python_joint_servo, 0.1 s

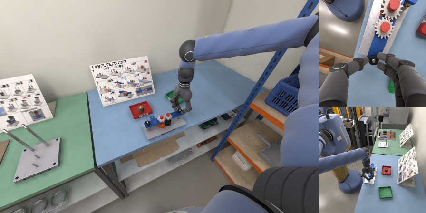R joints 112 55 -118 123 -75 5 132, 625 -330 105, 0 0 -100, 92 40 0, 22, tips 0 -23 177, 15 21 178, -15 23 178. Torso joints 705. Base. Camera 134 -33 674, 68 -22 -70, -32 -95 0
arm.servo_j([1.950, 0.960, -2.060, 2.142, -1.312, 0.087, 2.302])
arm.gripper.move(0.022)
arm.move_thumb(0.000, -0.023, 0.177)
arm.move_index(0.015, 0.021, 0.178)
arm.move_middle(-0.015, 0.023, 0.178)
torso.move(0.705)
base.move(0.000, 0.000, 0.000)

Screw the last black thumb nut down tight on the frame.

arm.servo_j([1.966, 0.957, -2.080, 2.143, -1.301, 0.087, 1.888])
arm.gripper.move(0.030)
arm.move_thumb(0.000, -0.028, 0.176)
arm.move_index(0.015, 0.026, 0.177)
arm.move_middle(-0.015, 0.027, 0.178)
